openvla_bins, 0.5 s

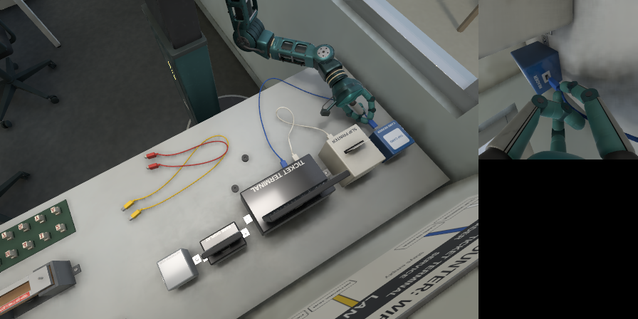R 417 -134 841, 71 65 27, 23 -58 78, 15, tips 0 29 105, 11 6 155, -5 3 148. Base. Camera 798, -5 -37 -93

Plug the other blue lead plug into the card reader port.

129 130 127 129 128 127 1 128 128 128 128 128 128 128 128 128 128 128 128
